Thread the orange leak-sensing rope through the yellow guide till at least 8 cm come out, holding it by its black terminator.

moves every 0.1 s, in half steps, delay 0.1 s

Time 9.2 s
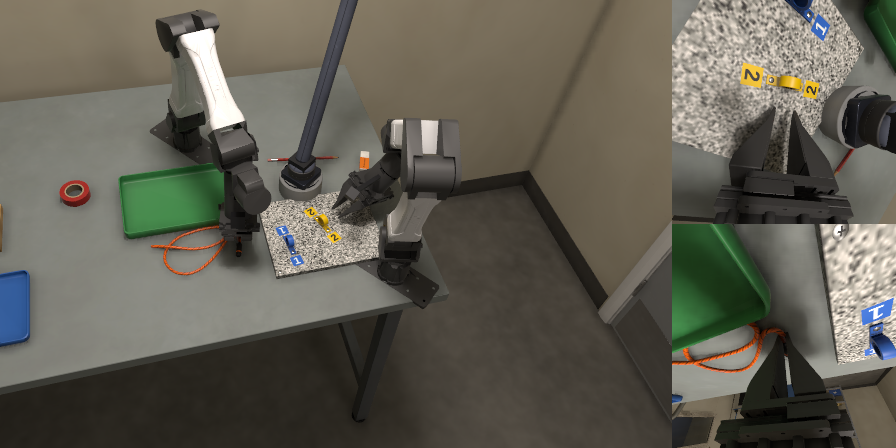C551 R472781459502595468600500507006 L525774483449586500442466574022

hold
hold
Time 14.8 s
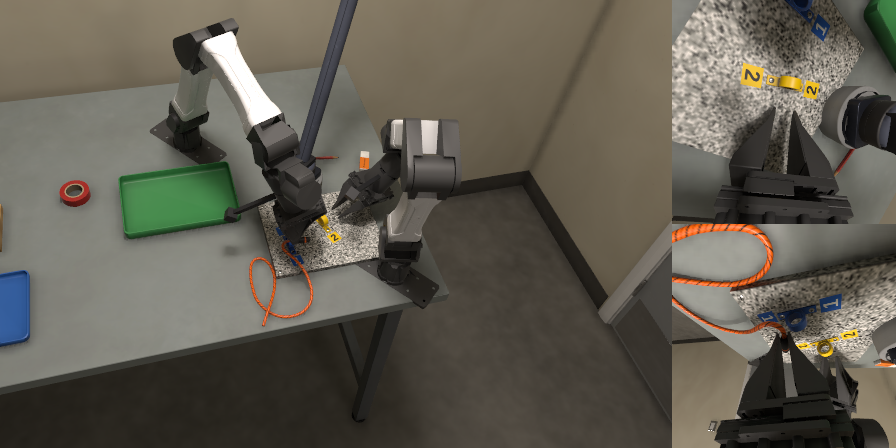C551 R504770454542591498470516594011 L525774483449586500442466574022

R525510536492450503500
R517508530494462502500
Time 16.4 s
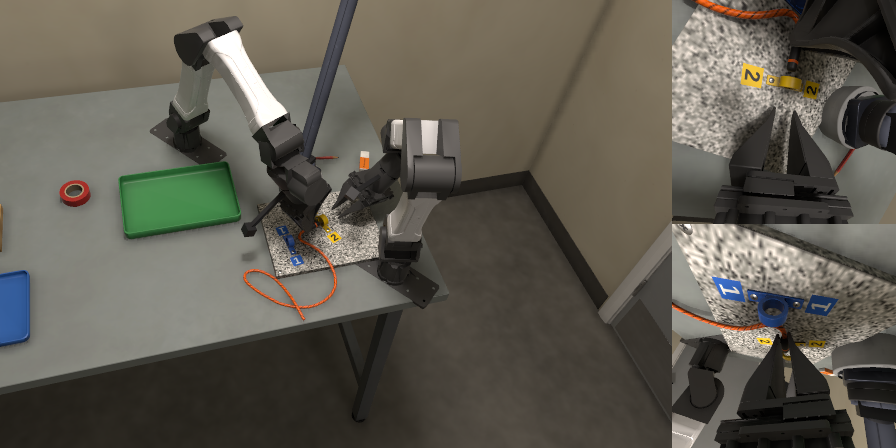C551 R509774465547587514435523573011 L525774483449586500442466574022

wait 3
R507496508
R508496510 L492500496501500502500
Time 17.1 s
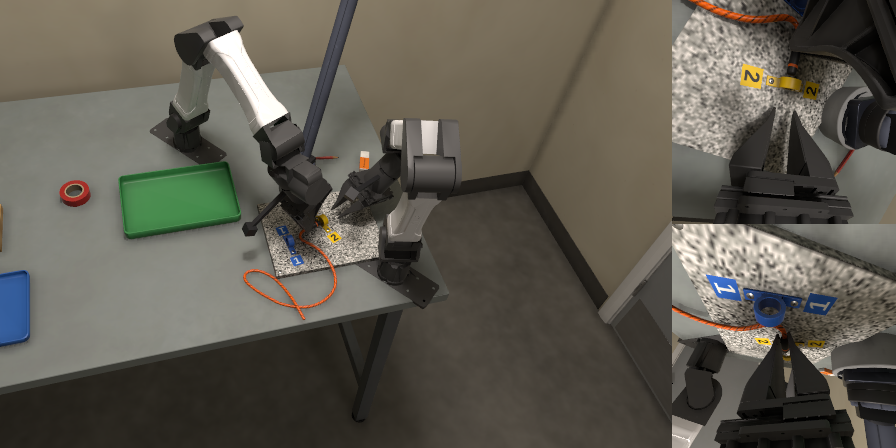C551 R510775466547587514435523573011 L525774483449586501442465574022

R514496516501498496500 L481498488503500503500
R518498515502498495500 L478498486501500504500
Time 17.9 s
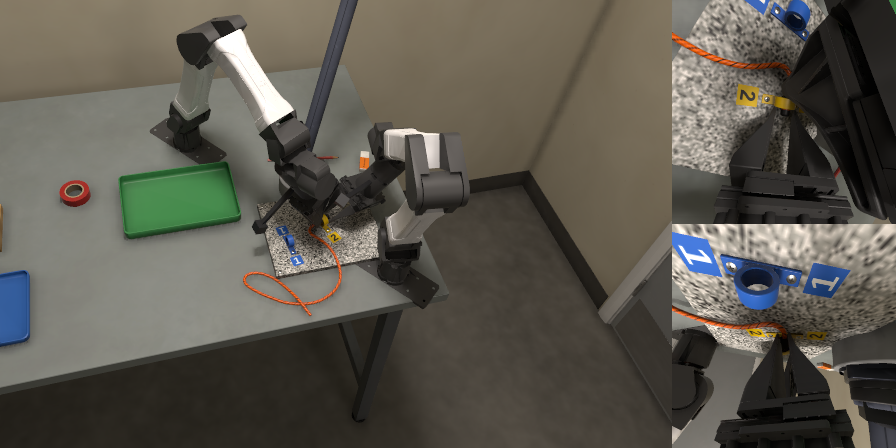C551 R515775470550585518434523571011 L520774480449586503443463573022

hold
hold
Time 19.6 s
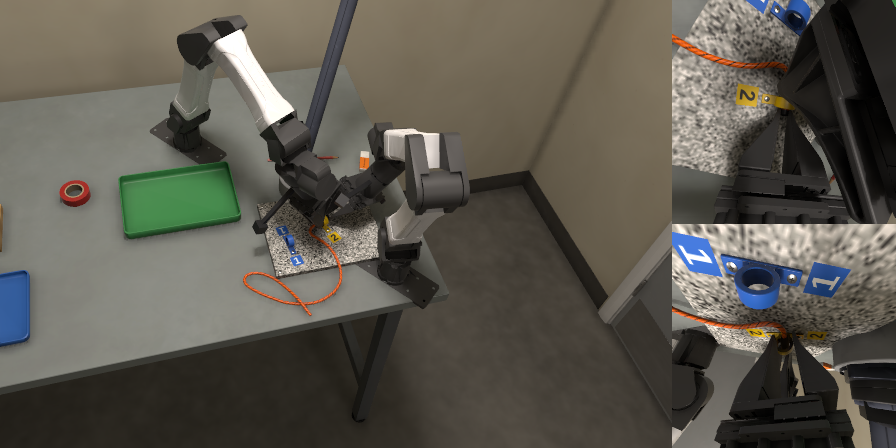C551 R514775470549585518434523572022 L520774480449586503443464574011

R486462484 L521496522497508503500
R478452480497502497500 L523496522496510501500
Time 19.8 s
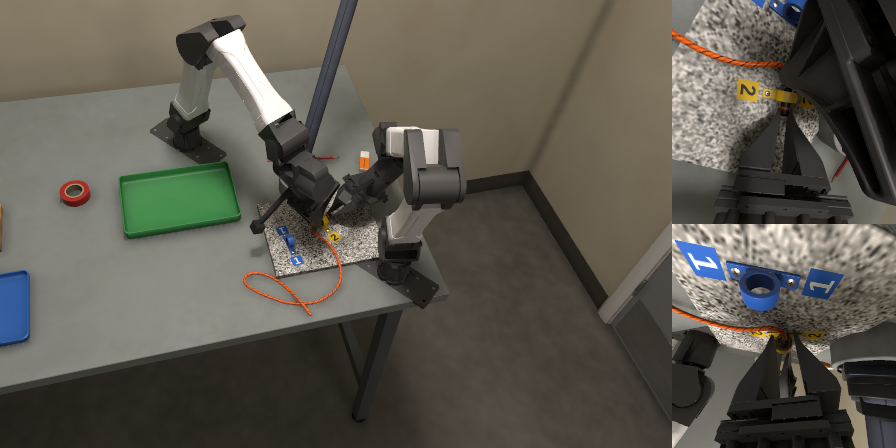C551 R513773469549585518434522572025 L522774481448586502445465576011

R465446474496502499503 L524498521496514499500
R449446471496504506500 L529500522492518496500
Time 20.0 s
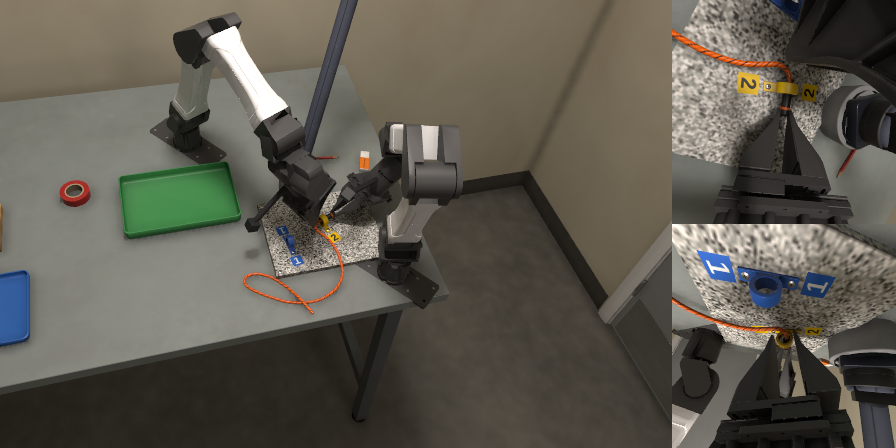C551 R511771467549585518435522572025 L524774482448586502447466578011

R438450469498508511500 L530504519492520494500
R432456471496510514500 L530502519492520494500
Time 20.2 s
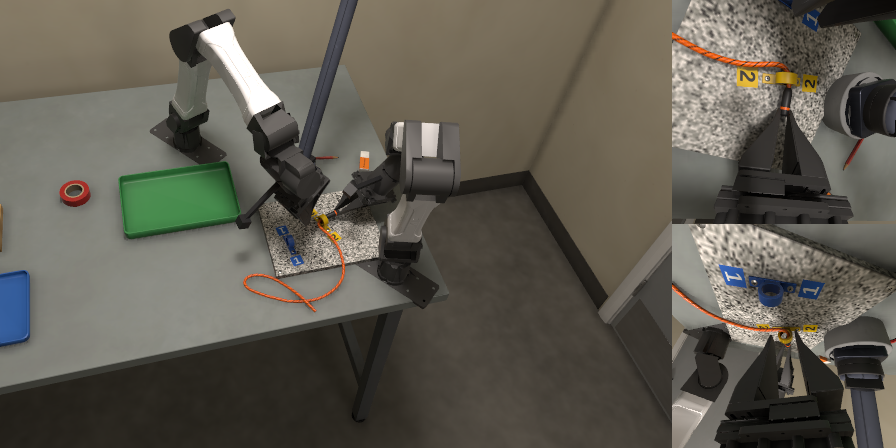C551 R504766464547587517435521573028 L527774484449586503453470583011

R438462473496508514500 L530502519492520494500
R448470480498506511500 L533500522492520494500
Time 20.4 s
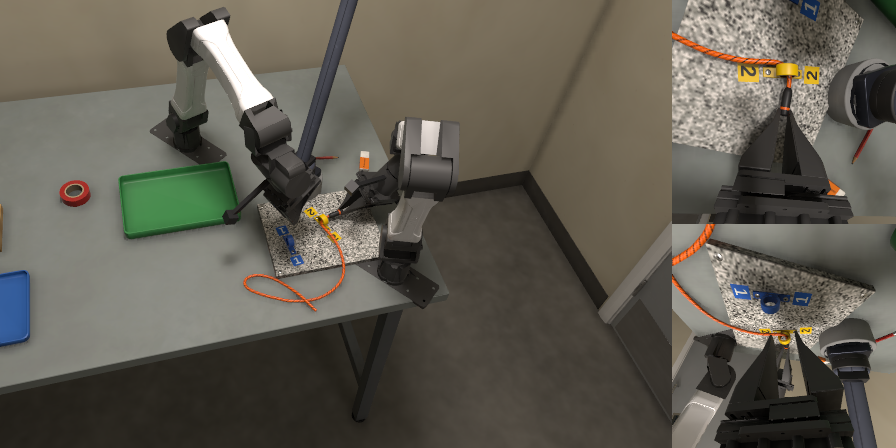C551 R498763462543589515437517576028 L529774485450587503458473587011

R465476485499504509500 L537502527493518492500
L541502537497516491500
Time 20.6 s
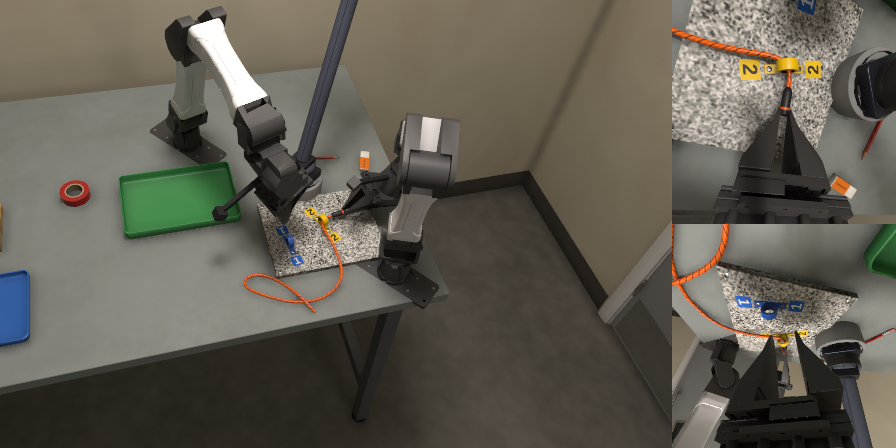C551 R494761461540590515437515577028 L530774485450587501462477590011

L543502542501514491500
L545502543501512491500
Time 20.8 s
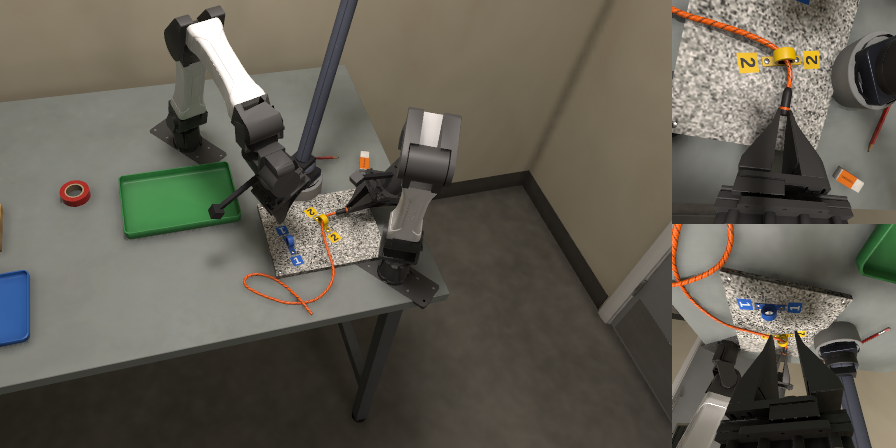C551 R492760460538591515438513577028 L533774486451587500466481592011

L545504543499510492500
L545504543499508492500
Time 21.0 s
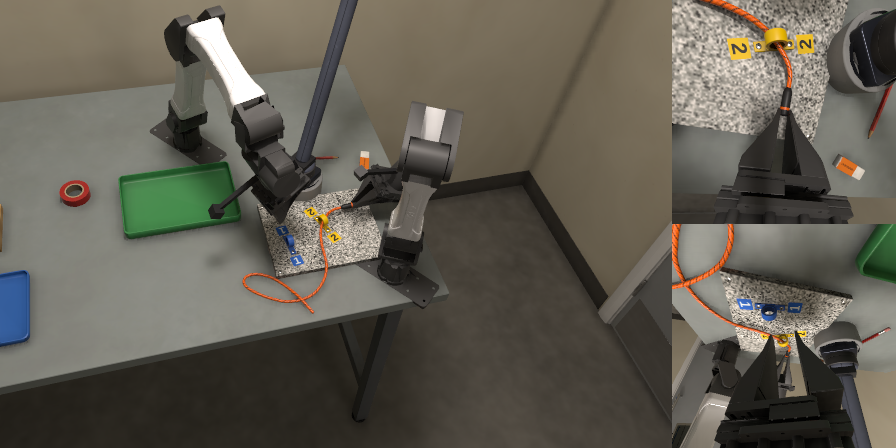C551 R492760460538591515438513577028 L537774491452588502471482594011

L544504540500508494500
L542504536499506496500
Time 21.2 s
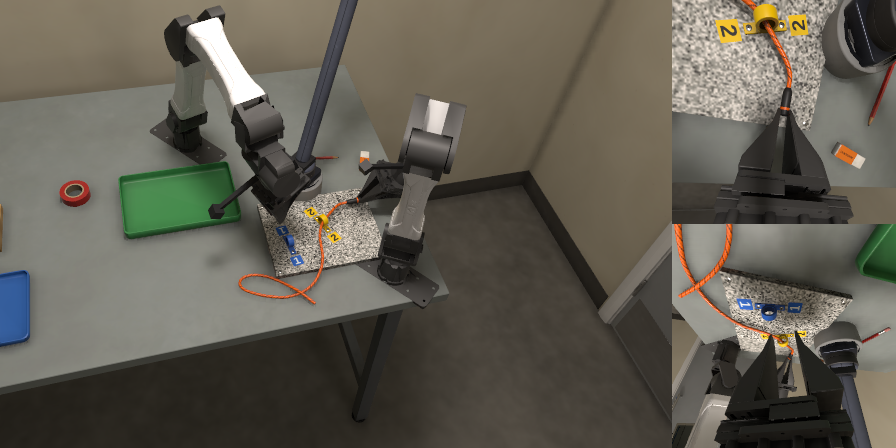C551 R492760460538591515438513577028 L541774495453588503474483595011

L539504531497504497500
L532504525499504496500
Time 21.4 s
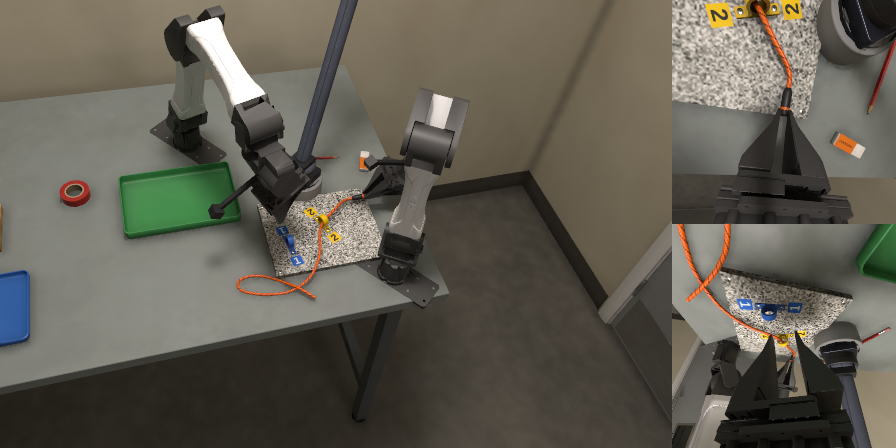C551 R492760460538591515438513577028 L544774498453588503476484596011

L523504517
hold
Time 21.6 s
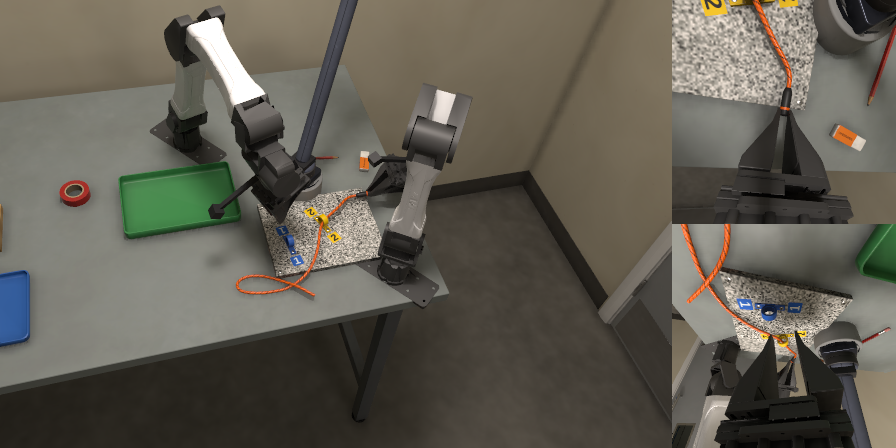C551 R492760460538591515438513577028 L546774500453588503478485596011

hold
hold
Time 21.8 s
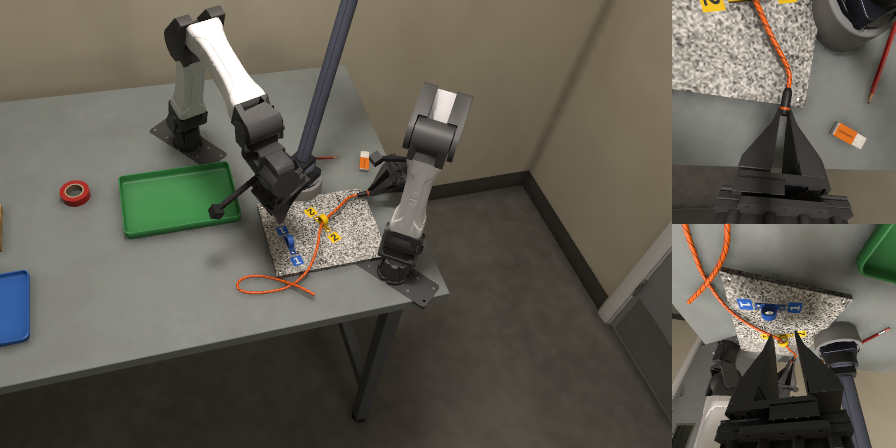C551 R492760460538591515438513577028 L546774500453588503478485596011

L501498502501512497500
L490496497501524497500
L481496490499538498500
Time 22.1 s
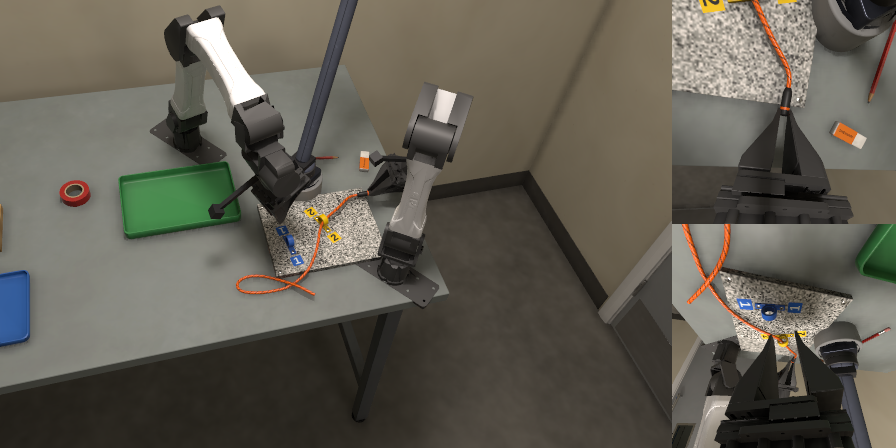C551 R492760460538591515438513577028 L546774500454588504480485597011

L478498486499548498500
L474502482496556499500
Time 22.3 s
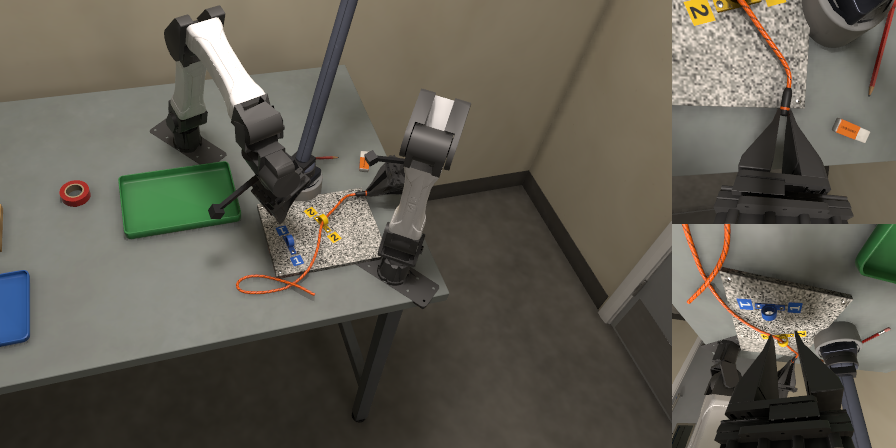C551 R492760460538591515438513577028 L545774499455589508488485598011

L474504480494558502500
L476506479494558502500
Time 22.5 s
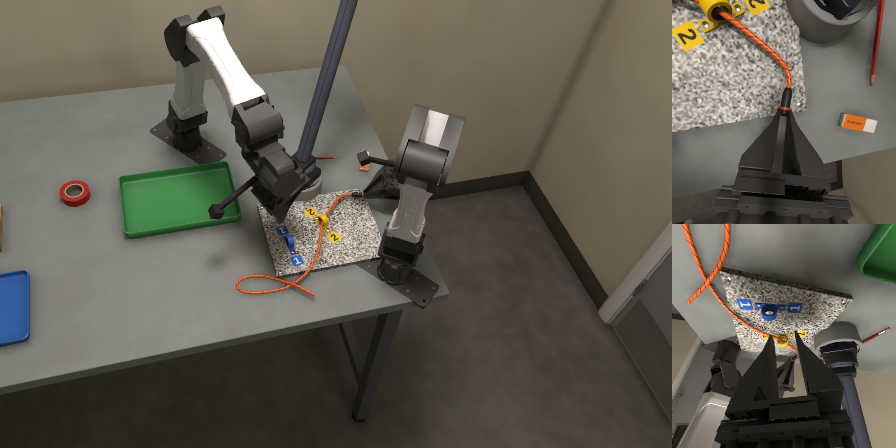C551 R492760460538591515438513577028 L542774498458589517510486599011

L479506478495554504500
L485506482495544504500
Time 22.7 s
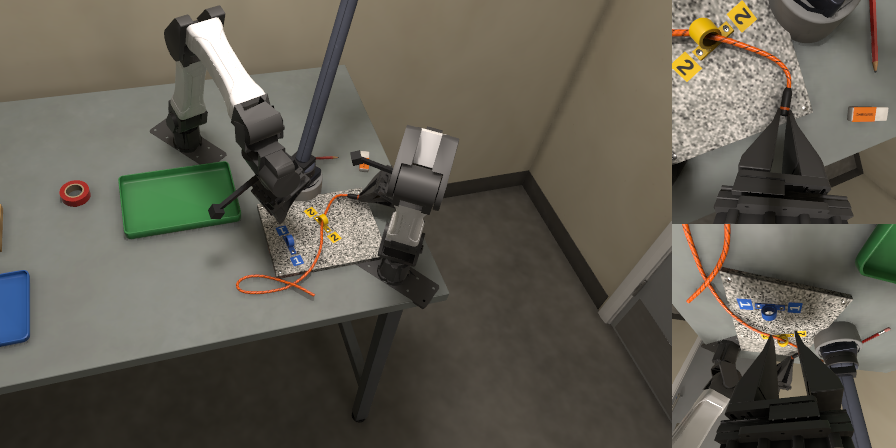C551 R492760460538591515438513577028 L540774496461589523529489595011

L489508487495532504500
L492508490497518503500
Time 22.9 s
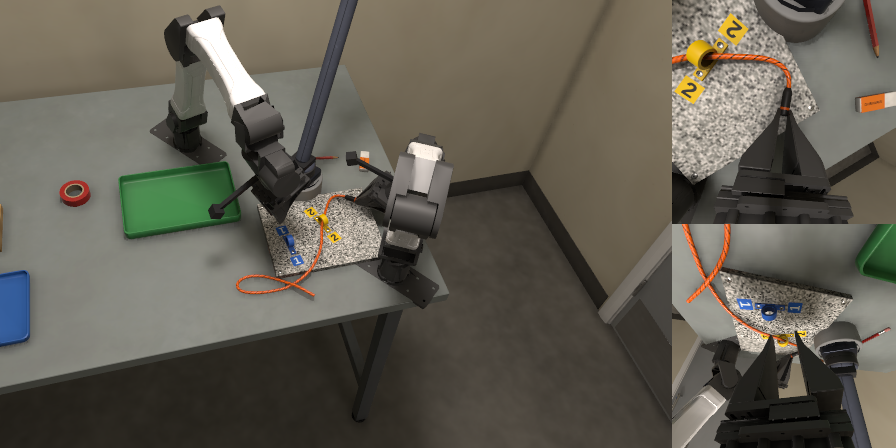C551 R492760460538591515438513577028 L538775494463589528544490589011

L498506494
hold
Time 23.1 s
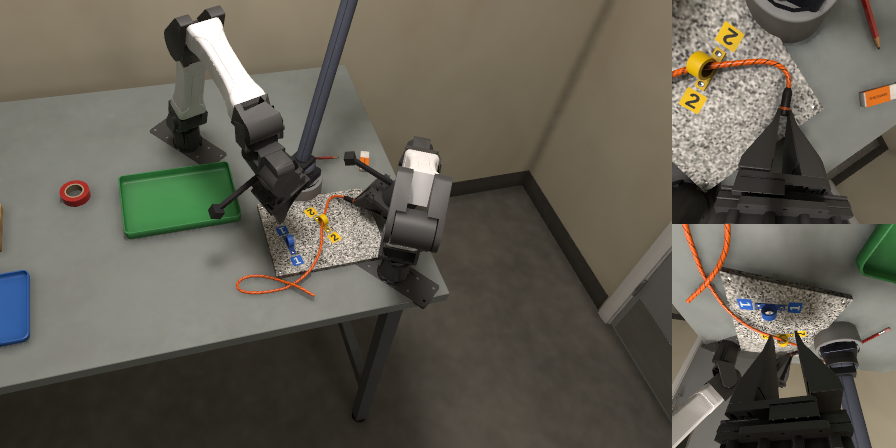C551 R492760460538591515438513577028 L538775494464588530551491586011

hold
L501506496497502499519
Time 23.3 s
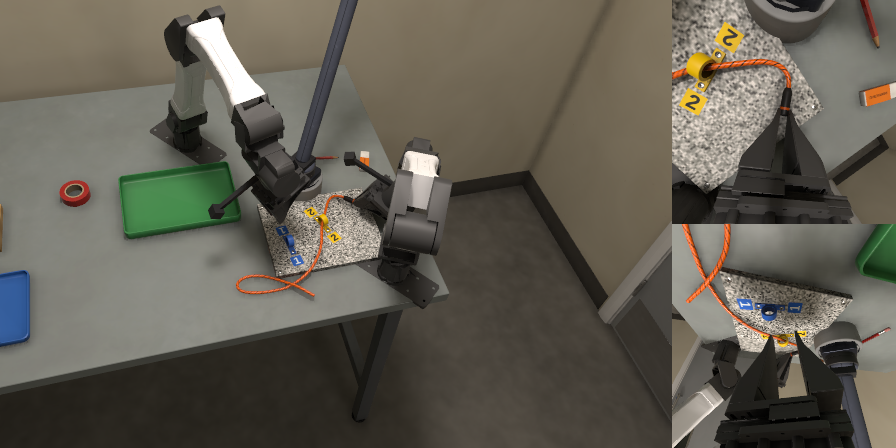C551 R492760460538591515438513577028 L538775494464588531551491586011

L501506496
hold
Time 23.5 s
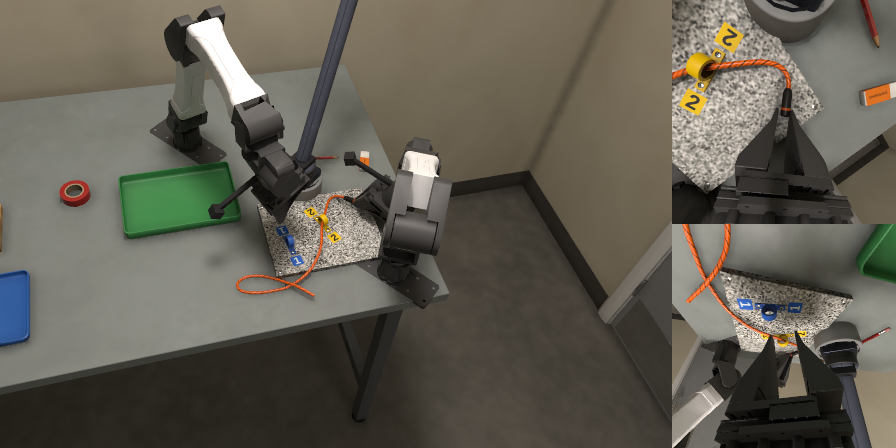C551 R492760460538591515438513577028 L538775494464588531551491585026

hold
L499496498500500500500
L501480502504498501500
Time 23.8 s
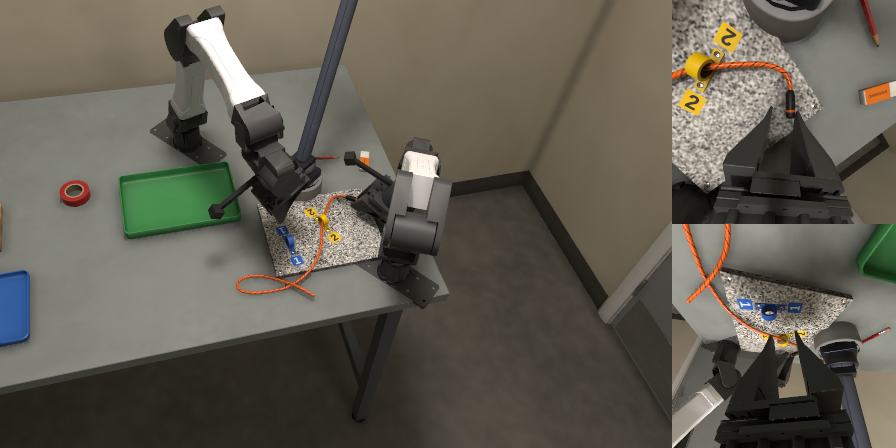C551 R492760460538591515438513577028 L538775494464588531552491585030

L506462504506498500500
L511446507
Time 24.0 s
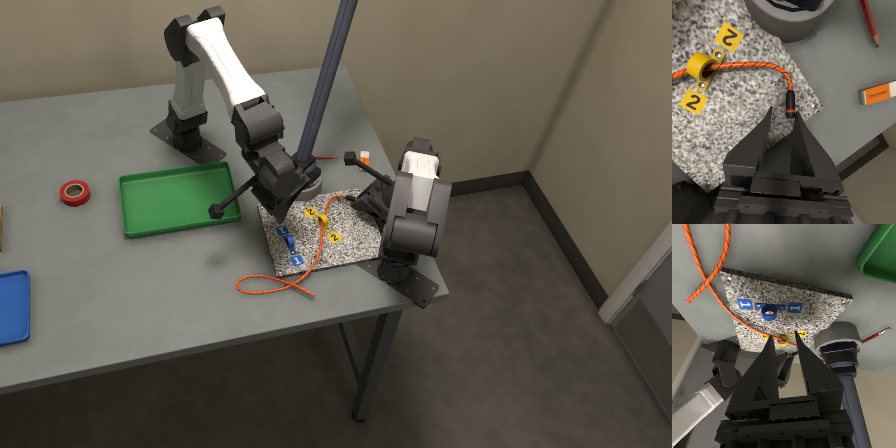C551 R492760460538591515438513577028 L538774493464588531552491585030

L517438505
L518436502499500503500
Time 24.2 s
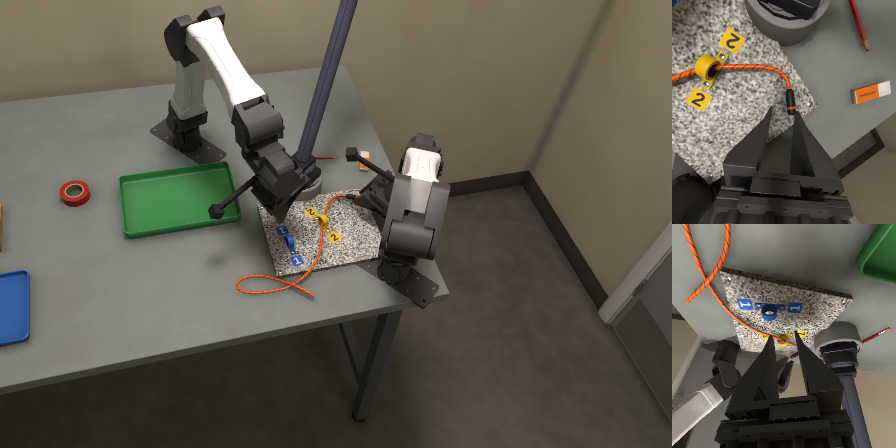C551 R492760460538591515438513577028 L539770494464588532551490585030

L515438501
L510446505
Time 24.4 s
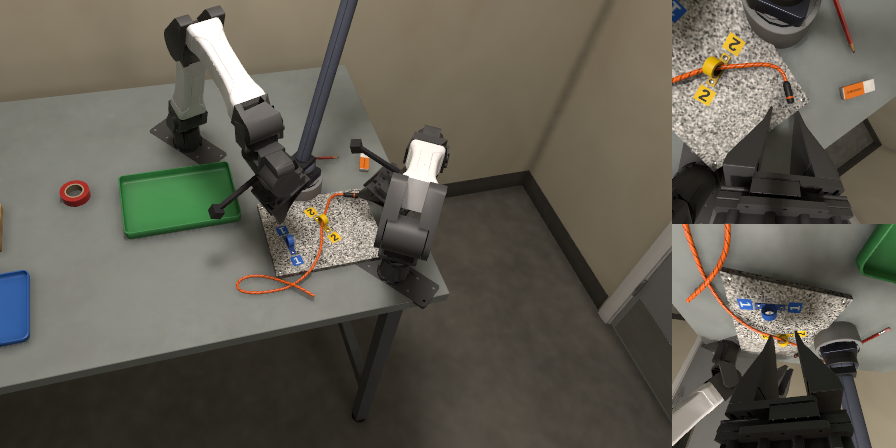C551 R492760460538591515438513577028 L541764494464588532551490585030

L506462504
L503478503
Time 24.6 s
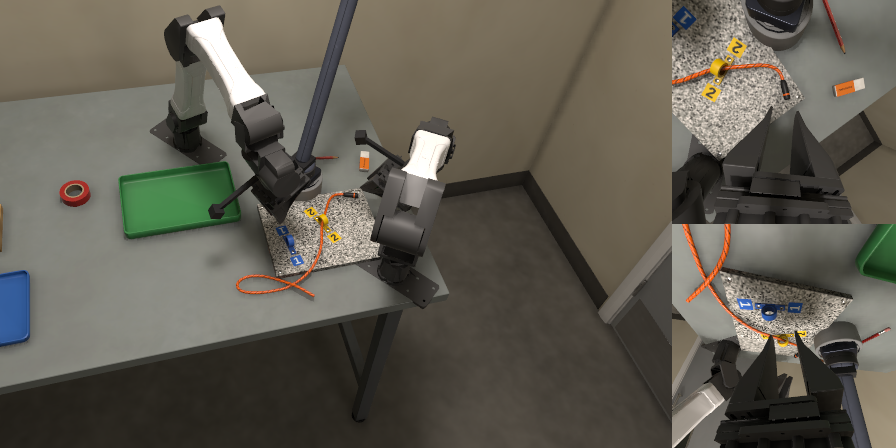C551 R492760460538591515438513577028 L542759494464588531552491585030

hold
hold
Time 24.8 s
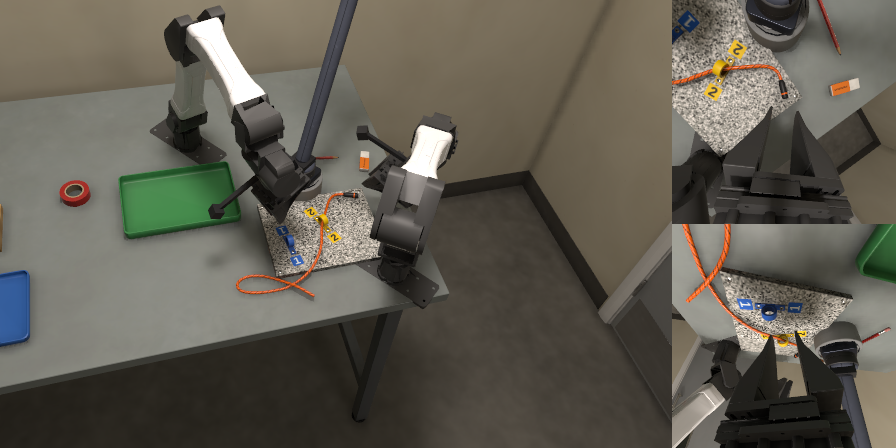C551 R492760460538591515438513577028 L542757494464588531551491585030

hold
hold
